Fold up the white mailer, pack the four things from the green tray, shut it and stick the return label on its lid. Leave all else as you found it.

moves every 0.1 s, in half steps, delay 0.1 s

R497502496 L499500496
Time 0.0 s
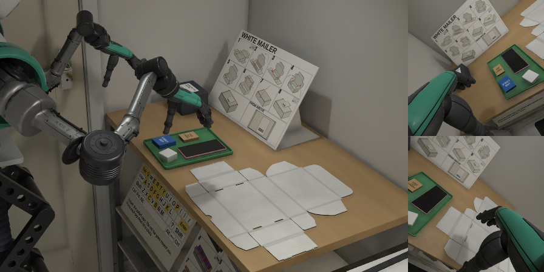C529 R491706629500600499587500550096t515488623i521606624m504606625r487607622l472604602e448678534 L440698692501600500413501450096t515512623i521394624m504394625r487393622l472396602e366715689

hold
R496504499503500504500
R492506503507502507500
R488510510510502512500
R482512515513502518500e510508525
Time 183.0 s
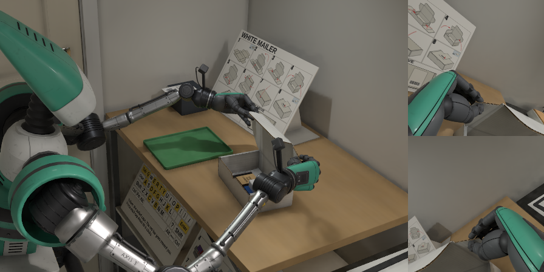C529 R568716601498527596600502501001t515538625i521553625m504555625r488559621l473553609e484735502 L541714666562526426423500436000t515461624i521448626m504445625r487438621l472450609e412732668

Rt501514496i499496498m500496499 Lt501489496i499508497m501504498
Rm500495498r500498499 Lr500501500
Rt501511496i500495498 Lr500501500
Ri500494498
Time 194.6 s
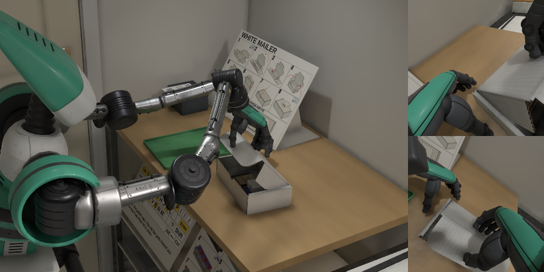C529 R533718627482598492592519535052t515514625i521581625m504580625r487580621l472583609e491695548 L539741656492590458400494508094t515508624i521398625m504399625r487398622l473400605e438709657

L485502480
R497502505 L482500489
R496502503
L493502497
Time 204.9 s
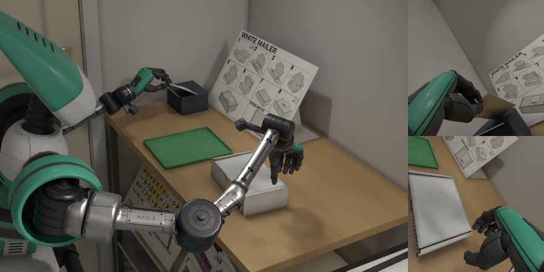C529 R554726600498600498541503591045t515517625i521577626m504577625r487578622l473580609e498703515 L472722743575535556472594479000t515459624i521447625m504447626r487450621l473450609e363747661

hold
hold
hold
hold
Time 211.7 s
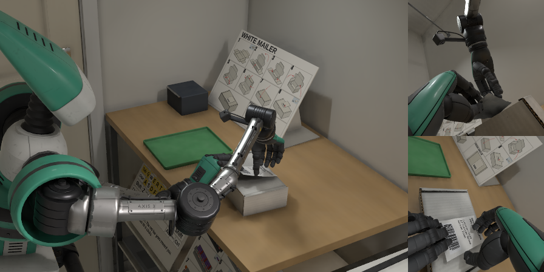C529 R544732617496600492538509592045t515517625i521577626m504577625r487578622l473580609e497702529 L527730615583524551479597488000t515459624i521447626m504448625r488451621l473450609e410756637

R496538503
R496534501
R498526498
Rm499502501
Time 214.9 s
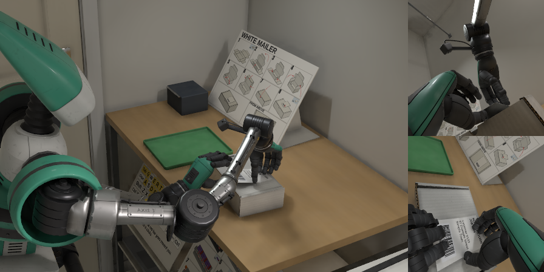C529 R543738618497600493537507592044t515516624i521576625m504575625r487578622l473580609e496706528 L521731613583524551480597488022t516475625i521438625m504437625r487437621l473435609e406757638

Ri499505501m499511503 L442480528496504503500t498507498i500487500m500487500r500489500l500488500
L443478558495504509500t499511500i500488500m500488500r500488500l500487500
Ri499504500m499510502 L458480576494504513500r500492500l500492500e460488553
L468482585492506513500e465480557
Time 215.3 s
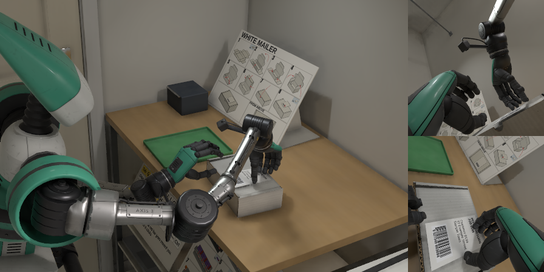C529 R543737617497600494538507592046t515516624i521578626m504577625r487578622l473580609e496706528 L509726622583530547474595486043t514482624i521424625m504424625r487424621l473421609e394757648

R502522500 L470482588492506513500e463474557
Ri500503500 L470482586492508515500e465468559
Rm500510503 L470480586490508516500e466460561
L472482588490506516500e466452561
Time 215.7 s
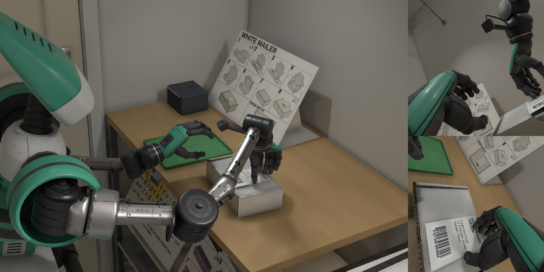C529 R543737617497600494538507592046t515516624i521578625m504577625r487578622l473580609e496706528 L504722637582540540464592483045t514483624i521423625m504423625r487423621l473420609e385751659

L473482590492506515500
L476486577492506513500
Rm500511503 L480490560494504511500
Ri499502501 L488496538497502507500
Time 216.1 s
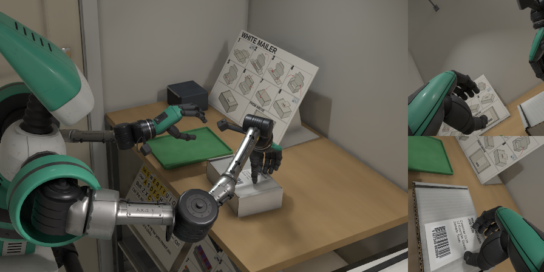C529 R543737617497600493538507592046t515516624i521578625m504577625r487578622l473580609e496706528 L497718655579552533452586480045t514483624i521423625m504423625r487423621l473420609e372735674

L495500517
hold
hold
Ri500501500 L501506506
hold
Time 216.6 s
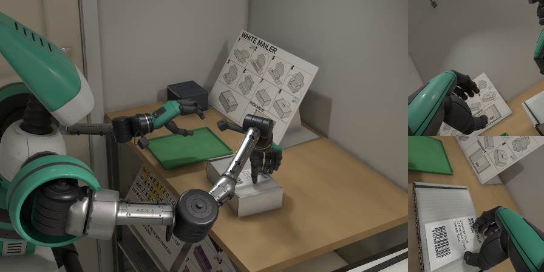C529 R543737617497600494538507592046t515516624i521578626m504577625r487578622l473580609e496706528 L497717656579553533451585480045t514483624i521423625m504423625r487423621l473420609e371733675

hold
L501508508
L501510508
hold
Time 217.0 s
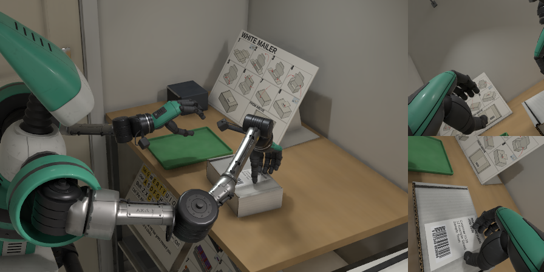C529 R543737617497600494538507592046t515516624i521578626m504577625r487578622l473580609e496706528 L497717657578552533451585480045t514483624i521423625m504423625r487423621l473420609e371734675

Ri499501500
Ri499500500
hold
R502514500m500511502
R502496500
R497486505499510504500
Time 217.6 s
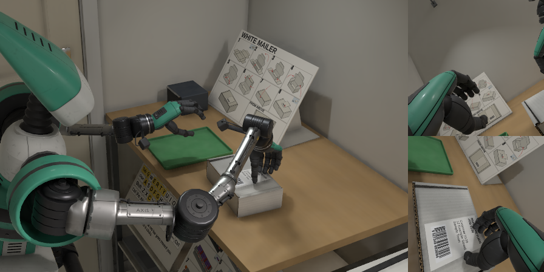C529 R543737617497600493538508592047t515516624i520578625m504578625r487578622l473580609e496705528 L497718657578553533451585480045t514483624i521423625m504423625r487423621l473420609e371734675

R488490514501530508500i501499500m499506501
R481498519503546508500m500494499
R477502522505552507500m500491498
R477506522506552509500m500491498
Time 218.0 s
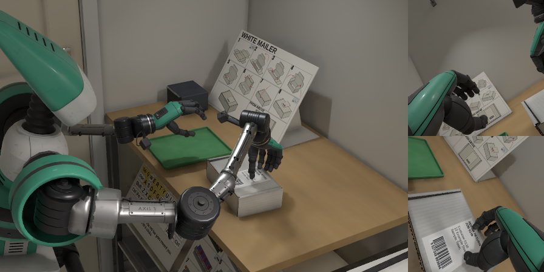C529 R542736620491600495555509583050t515516624i521577626m504586627r487578622l473580609e496705529 L498718657578553533451585480045t514483624i521423625m504423625r487423621l473420609e371734675

R480506524506550509500
R483512519505542505500 L497504505498500500500
R488522510
R494520503
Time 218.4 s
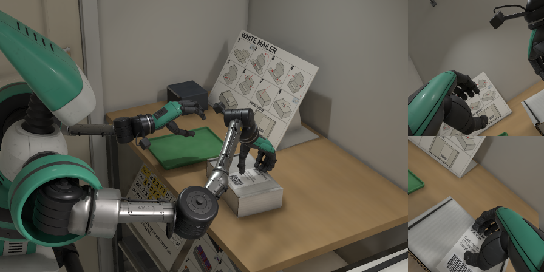C529 R538737625486599504581509558046t515516624i521577626m504577625r487578622l473580609e495707532 L498718657578553533451585480045t514483624i521423625m504423625r487423621l473420609e371734675

R496506501498500502500 L496504503
R483500495
R459498485m500500501e506504464
R452504482
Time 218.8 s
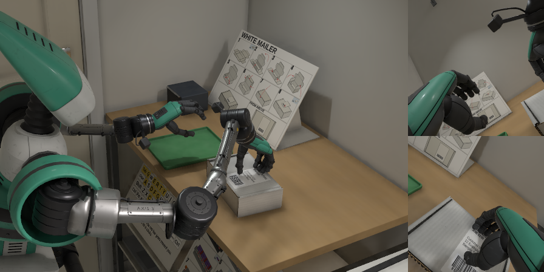C529 R536737625486599504582509556046t515516624i521577626m504577625r487578622l473580609e495707531 L498718657578553532451585480045t514483624i521423625m504423625r487423621l473420609e371734675

R470516489m501500501
R489518496
R496506501m500500501
R483500497
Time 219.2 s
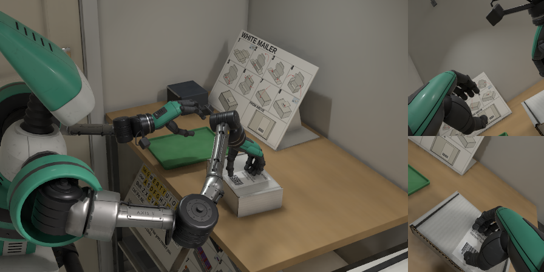C529 R530737622487599505582508556046t515516624i521577626m504578625r487578622l473580609e496709527 L497718657578553533451585480045t514483624i521423625m504423625r487423621l473420609e371733675

R457498487
R448504480
R467518487
R489518498
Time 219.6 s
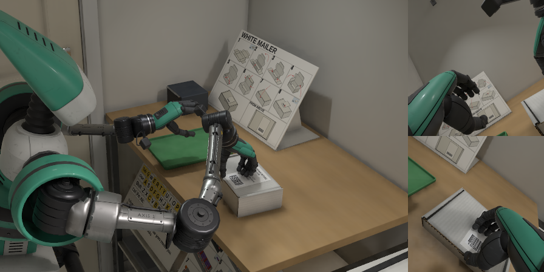C529 R523737619486599505582509556046t515516624i521577626m504577626r487578622l473580609e496711523 L498718657578553532451585480045t514483624i521423625m504423625r487423621l473420609e371734675

R498506502
R486498498
R459498487
R452504480e500506465
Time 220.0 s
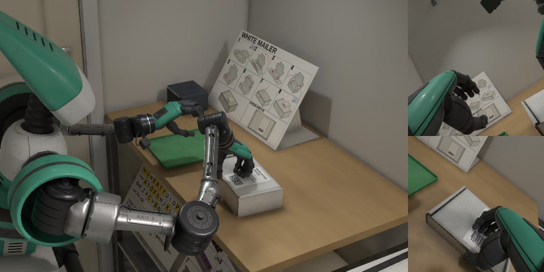C529 R522737619486599504582509556046t515516624i521577626m504577626r487578622l473580609e496711522 L498718657578553532451585479045t514483624i521423625m504423625r487423621l473420609e371734675

R470516489
R489518498
R496506503m500499500
R502498489
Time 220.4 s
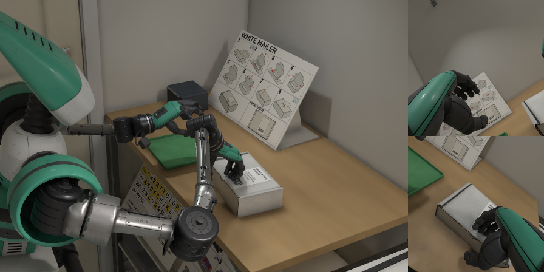C529 R516738616487599505582508556046t515516624i521577626m504578625r487578622l473580609e496711519 L497718657578553533451585480045t514483624i521423625m504423625r487423621l473420609e371733675

R512496463
R517502455
R508516474
R501518494
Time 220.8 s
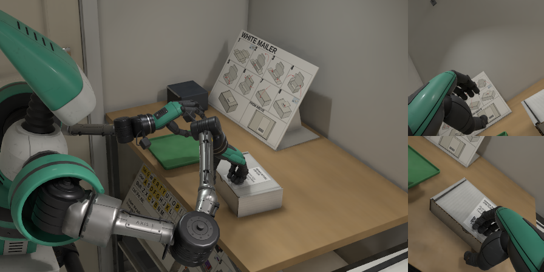C529 R518737610486599504582509556046t515516624i521577626m504577625r487578622l473580609e496712514 L498718657578553532451585480045t514483624i521423625m504423625r487423621l473420609e371734675

R498504500m500501501
R511496506
R538494518m499501501
R544500521
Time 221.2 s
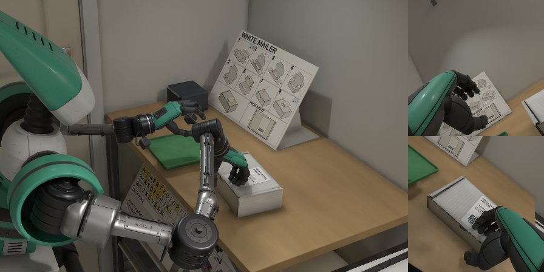C529 R521737610486599504582509556046t515516624i521577626m504577625r487578622l473580609e496711515 L498718657578553532451585479045t514483624i521423625m504423625r487423621l473420609e371734675

R523514514
R505516505m500501500
R498504500m500504501
R511496506r500501500
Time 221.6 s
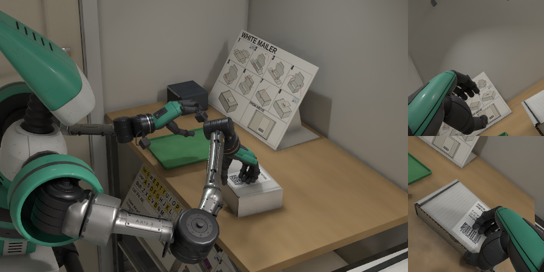C529 R526738612486599504582509556044t515516624i521577626m504574624r487577621l473580609e496711516 L497718657578553532451585480045t514483624i521423625m504423625r487423621l473420609e371733675

R538494518m500504502
R544500523m500503501e503488518
R524516512m501500500
R505518503m500501500
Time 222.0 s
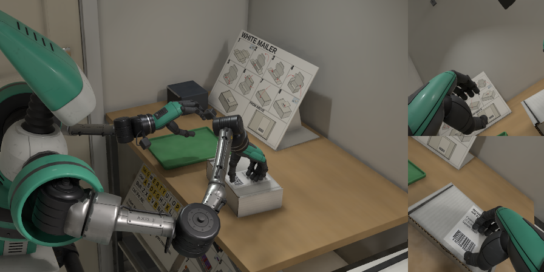C529 R532737615485599504582510556046t515516624i521577626m504577625r487578621l473580609e497709520 L498718657578553532451585479045t514483624i521423625m504423625r487423621l473420609e371734675

R496504499m500503501
R509496505m500504502
R537494516
R544502521
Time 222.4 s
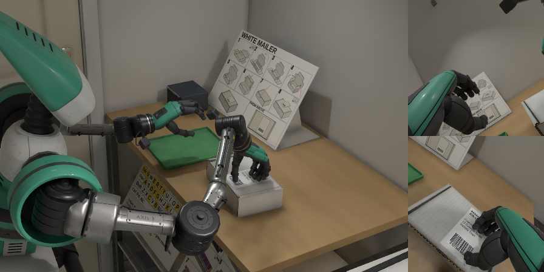C529 R535737615486599504582510556046t515516624i521577626m504578626r487578621l473580609e497708523 L498718657578553532451585480045t514483624i521423625m504423625r487423621l473420609e371734675

R522516512m500499500
R503518504
R496506499m499503501
R498486488t500496500i500505500m499509501r500505500l500504500
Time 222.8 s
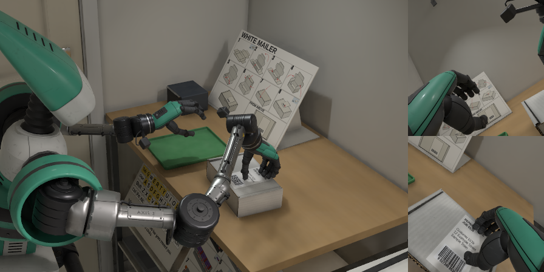C529 R540737618486599504582509556045t515516624i521577626m504575624r487578621l473580609e496708526 L497718657578553533451585480045t514483624i521423625m504423625r487423621l473420609e371734675

R504460461502502502500t500493500i500508500m499513501r500508500l500505500
R507446434508502499500m500509500
R506456414510502498500m500502500r500503500l500502500e503496410
R508468403508504501500l500502500
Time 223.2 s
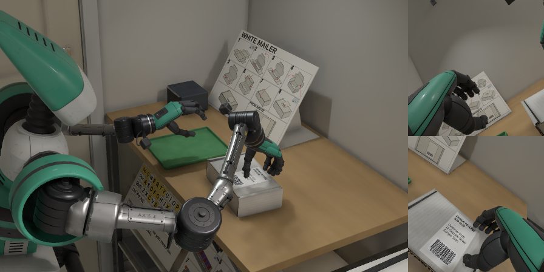C529 R542730610486599507583507556060t515511624i521584626m503587626r487585621l473585609e497707518 L498718657578553532451585479045t514483624i521423625m504423625r487423621l473420609e371734675

R510472401508504501500
R509478411506502499500
R505484432506502499500
R501488457
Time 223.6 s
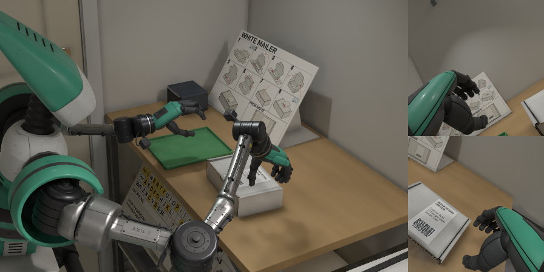C529 R544724590487598514584503554061t515509624i521585626m504585626r487585621l473587609e496707499 L498718657578553532451585480045t514483624i521423625m504423625r487423621l473420609e371734675

R499496482
hold
hold
hold
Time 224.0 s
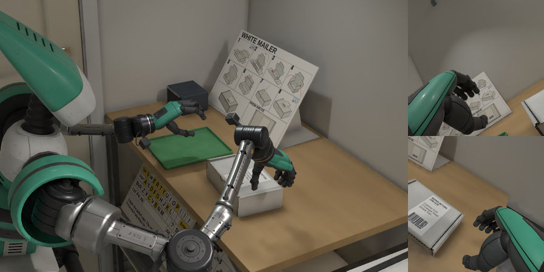C529 R545722584487598516585502553061t515509624i521585626m504585626r487585621l473587609e494707494 L498718657578553532451585480045t514483624i521423625m504423625r487423621l473420609e371734675

hold
hold
hold
hold
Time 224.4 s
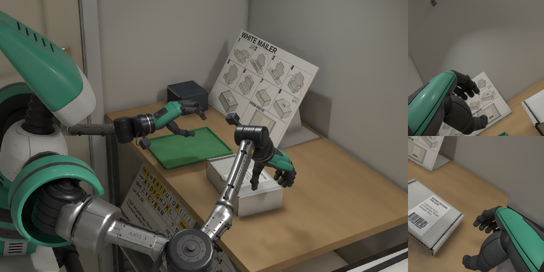C529 R545722584487598516584502553061t515509624i521585626m504585626r487585621l473587609e494707494 L498718657578553532451585480045t514483624i521423625m504423625r487423621l473420609e371734675

hold
hold
hold
hold
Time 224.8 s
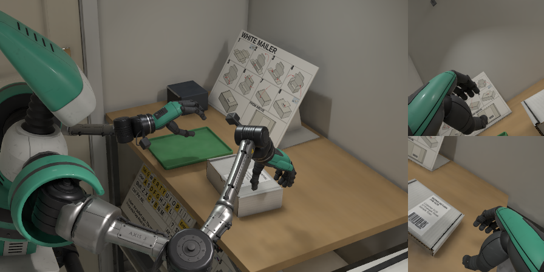C529 R545722584487598516584502553061t515509624i521585626m504585626r487585621l473587609e494707494 L498718657578553532451585480045t514483624i521423625m504423625r487423621l473420609e371734675

done
